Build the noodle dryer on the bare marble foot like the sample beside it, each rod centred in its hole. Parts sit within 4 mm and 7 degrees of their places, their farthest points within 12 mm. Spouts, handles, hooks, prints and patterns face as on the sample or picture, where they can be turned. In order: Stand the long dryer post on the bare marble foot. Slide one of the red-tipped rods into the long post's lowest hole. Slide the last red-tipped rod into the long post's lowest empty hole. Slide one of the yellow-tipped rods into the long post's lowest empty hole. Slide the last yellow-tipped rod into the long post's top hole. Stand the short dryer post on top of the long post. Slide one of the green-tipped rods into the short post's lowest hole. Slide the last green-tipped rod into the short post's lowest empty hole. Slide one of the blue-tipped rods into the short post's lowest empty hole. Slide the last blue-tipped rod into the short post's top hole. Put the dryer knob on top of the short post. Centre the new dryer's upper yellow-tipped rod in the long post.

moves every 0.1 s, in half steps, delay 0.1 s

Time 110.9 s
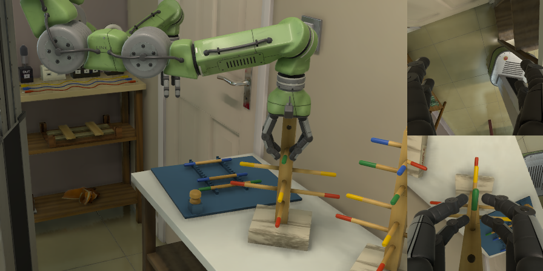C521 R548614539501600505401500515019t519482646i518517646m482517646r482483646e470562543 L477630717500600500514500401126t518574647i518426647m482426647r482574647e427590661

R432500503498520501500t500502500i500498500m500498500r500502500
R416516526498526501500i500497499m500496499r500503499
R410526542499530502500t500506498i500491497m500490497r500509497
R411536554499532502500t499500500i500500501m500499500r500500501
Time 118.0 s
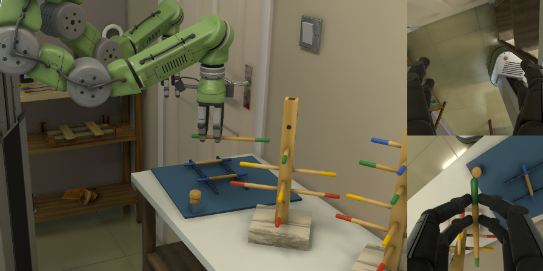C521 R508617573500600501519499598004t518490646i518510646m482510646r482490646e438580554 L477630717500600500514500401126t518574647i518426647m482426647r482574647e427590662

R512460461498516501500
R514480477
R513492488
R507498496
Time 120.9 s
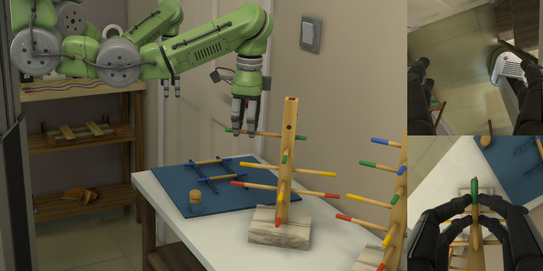C521 R530612563499600500525500597004t518490646i518510646m482510646r482490646e456571554 L477630716500600500514500401126t518574647i518426647m482426647r482574647e427590661

R555498482
R536498488
R519498493
R505498496
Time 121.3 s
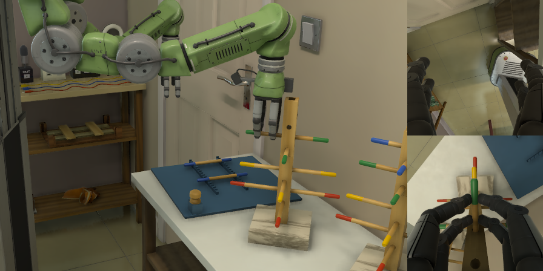C521 R541612561499600500525500597004t518490646i518510646m482510646r482490646e466568553 L477630716500600500514500401126t518574647i518426647m482426647r482574647e427590661

hold
hold
hold
hold
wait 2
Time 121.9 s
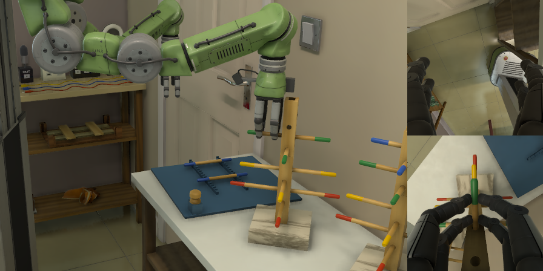C521 R541612560500600500525500597004t518490646i518510646m482510646r482490646e467568553 L477630717500600500514500401126t518574647i518426647m482426647r482574647e427590661

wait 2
Rt500507497i500490496m500490496r500510496
R497500497t500499500i500499500m500499500r500501500
Ri500501500m500501500r500499500
Rt500499500i500501500m500501500r500499500
Rt500499499i500502499m500502499r500498499
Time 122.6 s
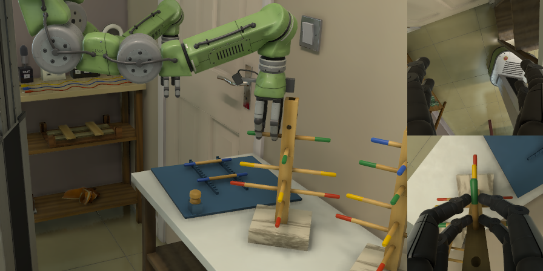C521 R541612560500600500525500597008t518488647i518512647m482512647r482488647e467568553 L477630717500600500514500401126t518574647i518426647m482426647r482574647e427590661

Rt500498500
Rt500498500i500502500m500502500r500498500
hold
R496494499
R492488500i500501500r500499500
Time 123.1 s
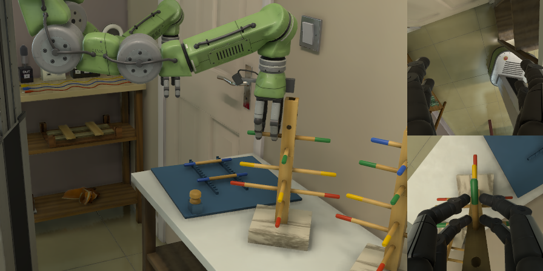C521 R541612560500600500525500597012t518486646i518514647m482514646r482486646e467568553 L477630717500600500514500401126t518574647i518426647m482426647r482574647e427590661

R481478505
R468466513
R459468532500496500500
R455480554500490500500
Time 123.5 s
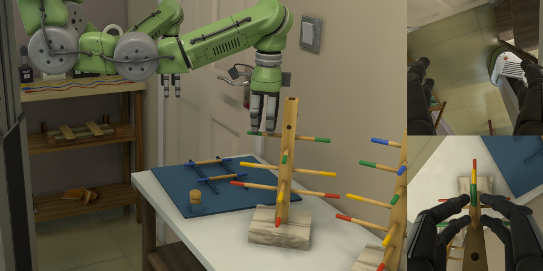C521 R538608562500600500525500597013t518486646i518515647m482514647r482486646e464567554 L477630716500600500514500401126t518574647i518426647m482426647r482574647e427590661

R454500571501484502500
R457518583501482502500
R460534586501480502500
R463546583500480500500
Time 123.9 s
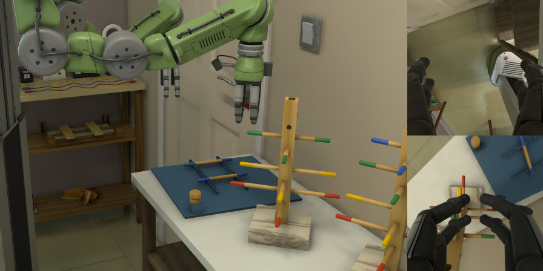C521 R528608578500600500513500599013t518486646i518515647m482515647r482486646e456569560 L477630717500600500514500401126t518574647i518426647m482426647r482574647e427590662

R464556577502480499500
R464562572502480499500
R467568568502480499500
R468572563502480499500
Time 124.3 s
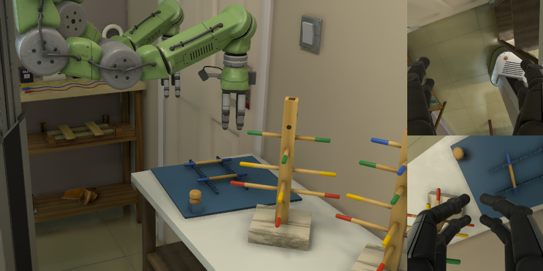C521 R521621595500600499499501600013t518486646i518515647m482515647r482486646e452578566 L477630717500600500514500401126t518574647i518426647m482426647r482574647e427590661

R469576561502478499500
R473578558502478499500
R474582555502480499500
R475584553502480499500
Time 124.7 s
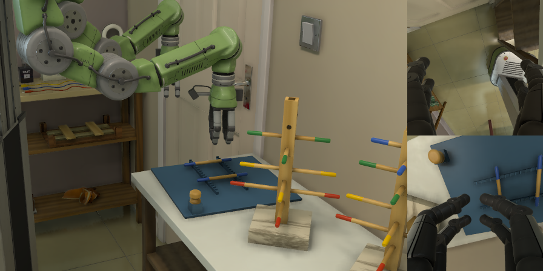C521 R516635607499600499485500599013t518486646i518515647m482515647r482486646e450583569 L477630717500600500514500401126t518574647i518426647m482426647r482574647e427590661

R476582548502480499500
R477580544502482499500
R483566536501484498500
R488546524501488498500
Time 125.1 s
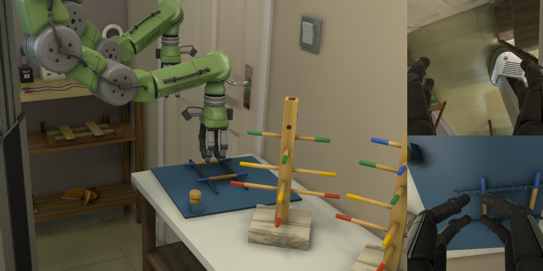C521 R510655619499600499470500595013t518486646i518515647m482515647r482486646e449588574 L477630717500600500514500401126t518574647i518426647m482426647r482574647e427590661

R493524512
hold
R498500499502500499500
hold
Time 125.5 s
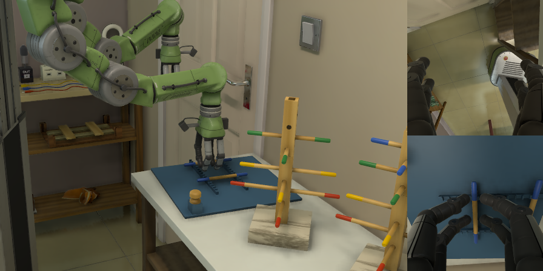C521 R509659621500600500466500594013t518486646i518515647m482515647r482486646e448588575 L477630717500600500514500401126t518574647i518426647m482426647r482574647e427590661

hold
R499504498e502514499
R499512498e502514499
R499524496
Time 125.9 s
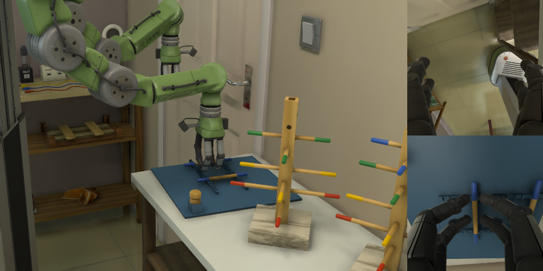C521 R509661621500600500466500594013t518486646i518515647m482515647r482486646e448591574 L477630717500600500513500401126t518574647i518426647m482426647r482574647e427591662

R501530498
R499536496
R498532499
R498522499
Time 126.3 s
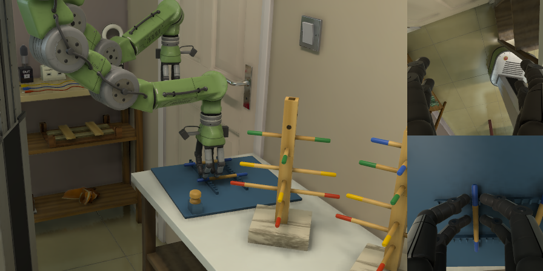C521 R510666621500600500466500594013t518486646i518515647m482515647r482486646e449591575 L477630717500600500513500401126t518574647i518426647m482426647r482574647e427590662

R498514499
hold
hold
hold
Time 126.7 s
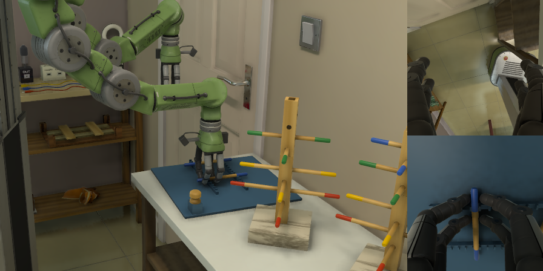C521 R510670621500600500466500594013t518486646i518515647m482515647r482486646e450591575 L477630717500600500514500401126t518574647i518426647m482426647r482574647e427590662

Rt500502500i500497500m500497500r500502500
Rt500505500i500495500m500495500r500504500
Ri500495500m500495500
Rt500505500i500495500m500495500r500504500
Rt500501499i500498499m500498499r500501499
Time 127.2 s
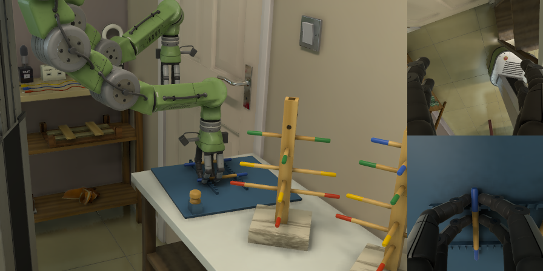C521 R510670621500600500466500594007t518489647i518512647m482512647r482488646e450591575 L477630717500600500514500401126t518574647i518426647m482426647r482574647e427590662

Rt500506497i500491496m500490496r500508497
Rt500511495i500483492m500483492r500515493
Rt500514493i500480490m500480490r500519491
hold
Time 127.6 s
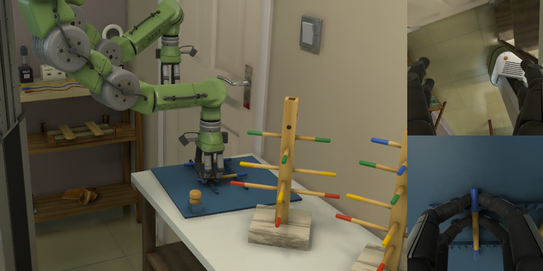C521 R510670621500600500466500594005t518489646i518510646m482510647r482489646e449591575 L477630717500600500514500401126t518574647i518426647m482426647r482574647e427590662

R499490498
R499478498t500513494
R498462499
R497452497
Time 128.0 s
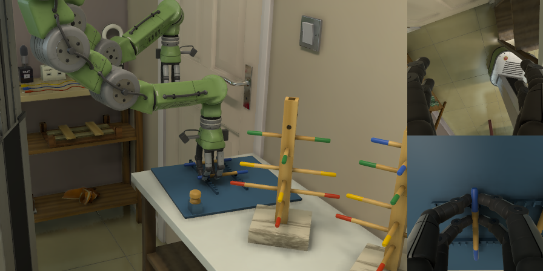C521 R510667621500600500466500594004t518490646i518510646m482510646r482490646e449591575 L477630717500600500514500401126t518574647i518426647m482426647r482574647e427590662

R497458497
R499472498
R500486500
hold
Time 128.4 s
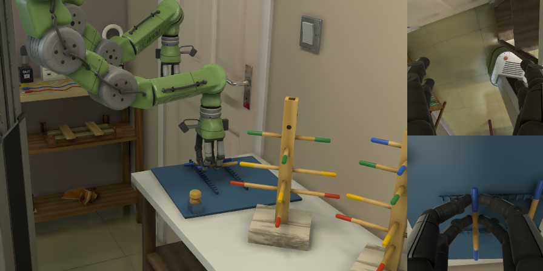C521 R510659621500600500466500594004t518490646i518510646m482510646r482490646e448590574 L477630717500600500514500401126t518574647i518426647m482426647r482574647e427590662

R498498499
hold
R497496497500498500500
R499486488500494500500
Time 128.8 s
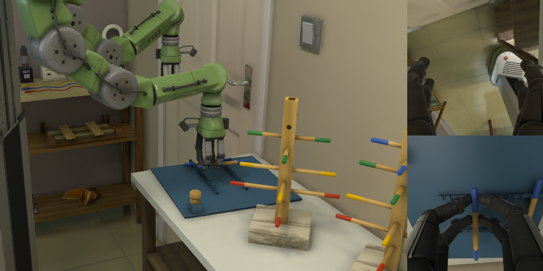C521 R510659621500600500466500594004t518490646i518510646m482510646r482490646e448590574 L477630717500600500514500401126t518574647i518426647m482426647r482574647e427590662

R500472477502488499500
R499448461502478499500
R499428444500470500500
R500416434498466501500
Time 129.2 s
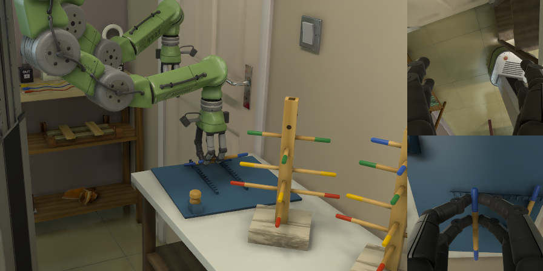C521 R510649614500600501452499588004t518490646i518510646m482510646r482490646e446590570 L477630717500600500514500401126t518574647i518426647m482426647r482574647e427590662

R503414429498462501500
R505414428498462501500
R506416426498462501500
R507418423499462502500
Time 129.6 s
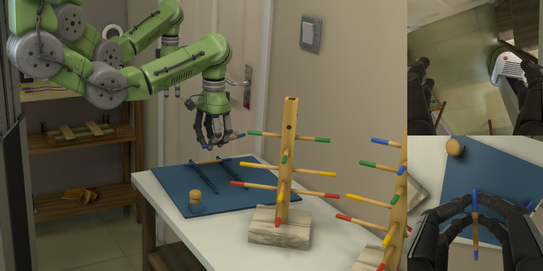C521 R511634601501600501433500574004t518490646i518510646m482510646r482490646e444587565 L477630717500600500514500401126t518574647i518426647m482426647r482574647e427590662

R509420421499462502500
R511424416498460501500
R515428413498460501500
R518430410498462501500
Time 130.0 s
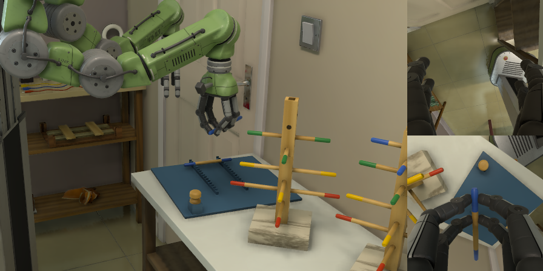C521 R513618584501600501415500553004t518490646i518510646m482510646r482490646e443579559 L477630717500600500514500401126t518574647i518426647m482426647r482574647e428590662

R520436409498464501500
R523444406498468501500
R527448405498474501500
R532456401500482500500
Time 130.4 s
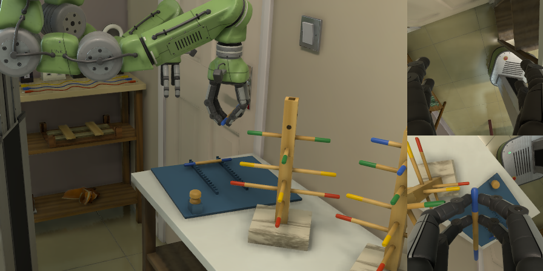C521 R518605565500600501405500530004t518490646i518510646m482510646r482490646e445568554 L477630717500600500514500401126t518574647i518426647m482426647r482574647e428590662

R536466400500490500500
R540478399
R542486399
R546498400
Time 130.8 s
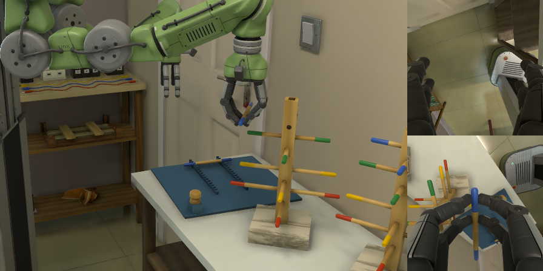C521 R528598542500600501403499524004t518490646i518510646m482510646r482490646e454559546 L477630717500600500514500401126t518574647i518426647m482426647r482574647e428590662

R549508403
R550520407
R549526416
R542524442
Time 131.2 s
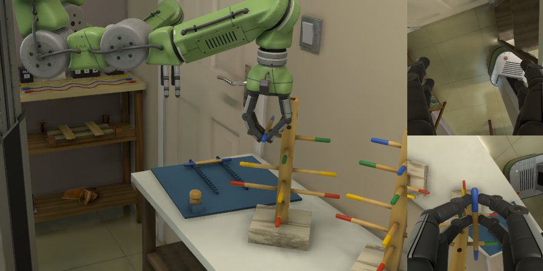C521 R539602522499600501403499524004t518490646i518510646m482510646r482490646e465558537 L477630716500600500514500401126t518574647i518426647m482426647r482574647e427590662

R534518472
R520510498
R508504512
hold
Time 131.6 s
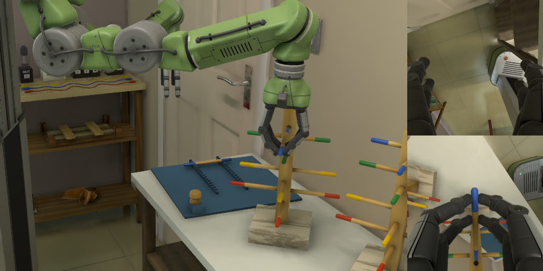C521 R544605520500600501403499524004t518490646i518510646m482510646r482490646e470558536 L477630716500600500514500401126t518574647i518426647m482426647r482574647e427590662

hold
hold
hold
R501500502
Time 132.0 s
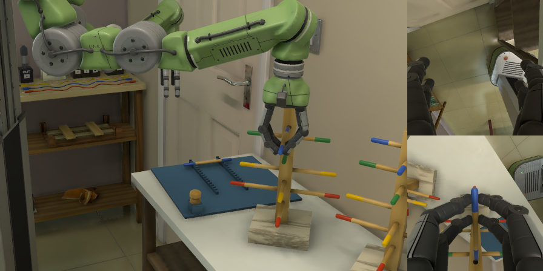C521 R544605520500600501403500524004t518490646i518510646m482510646r482490646e470558536 L477630716500600500514500401126t518574647i518426647m482426647r482574647e427590662

R502500506
R502500514
R503500518
R502500520
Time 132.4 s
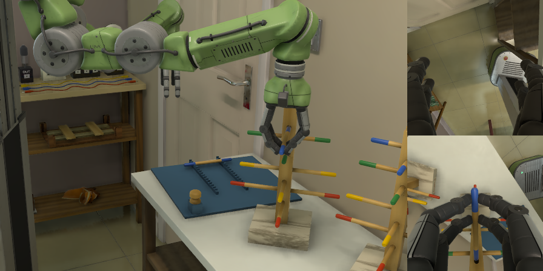C521 R545605522500600501403500524004t518490646i518510646m482510646r482490646e470558537 L477630716500600500514500401126t518574647i518426647m482426647r482574647e427590662

R502500520
R502500516
R500498508
R499498502
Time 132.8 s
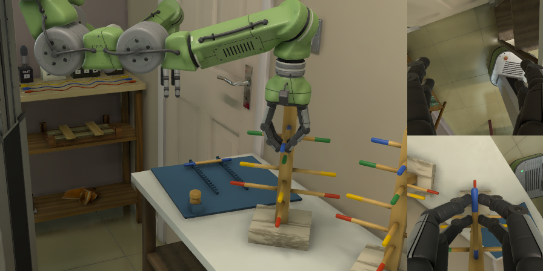C521 R546605526500600500403500524004t518490646i518510646m482510646r482490646e471559538 L477630716500600500514500401126t518574647i518426647m482426647r482574647e427590662

R498498501
hold
hold
R498498507
R500498515
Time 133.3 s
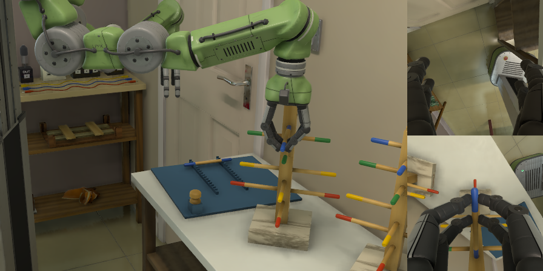C521 R546605526500600501403500524004t518490646i518510646m482510646r482490646e471559538 L477630716500600500514500401126t518574647i518426647m482426647r482574647e427590662

R505498532
R509498545
R512498557
R514498563
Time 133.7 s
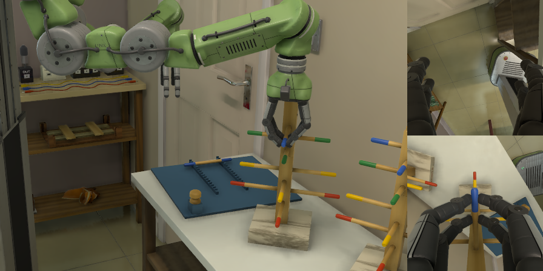C521 R548605536500600500403500524004t518490646i518510646m482510646r482490646e473559543 L477630716500600500514500401126t518574647i518426647m482426647r482574647e427590662

R512498559
R509498547
R504498530
R502498514
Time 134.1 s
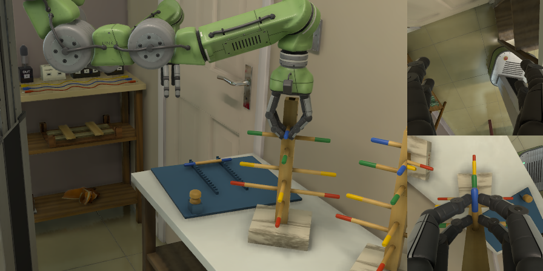C521 R550605546500600500403500524004t518490646i518510646m482510646r482490646e474558546 L477630717500600500514500401126t518574647i518426647m482426647r482574647e427591662

R499498504502498499500
hold
hold
hold
R497498497
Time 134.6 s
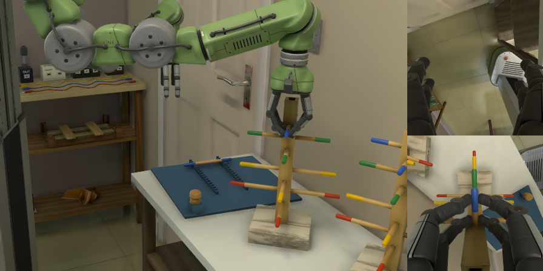C521 R551605547500600501403500523004t518490646i518510646m482510646r482490646e475558547 L477630717500600500514500401126t518574647i518426647m482426647r482574647e427590662

hold
hold
R497498497
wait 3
Rt500507497i500490496m500490496r500509496
Rt500500499i500499500m500499500r500501500
Rt500499500i500501500m500501500r500499500
Rt500499500i500501500m500501500r500499500
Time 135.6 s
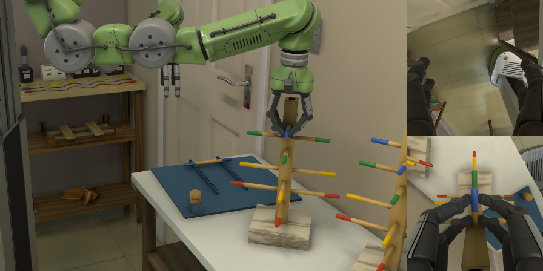C521 R551605546500600501403500523006t518489646i518511647m482511647r482489646e475558547 L477630717500600500514500401126t518574647i518426647m482426647r482574647e427590662

R497500497t500498500i500502500m500502500r500498500
hold
hold
Ri500502500m500502500
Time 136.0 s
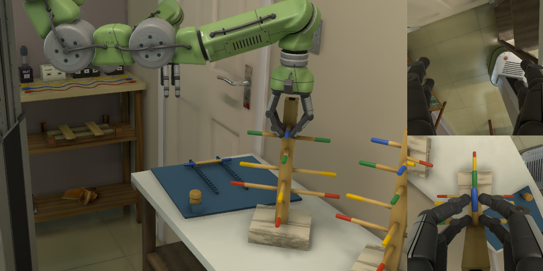C521 R551605546500600501403500523010t518486646i518513647m482513647r482487646e475558547 L477630716500600500514500401126t518574647i518426647m482426647r482574647e427590662

R495494497t500499500r500499500
R496488493
R489478484500504500500
R482466474500508500500
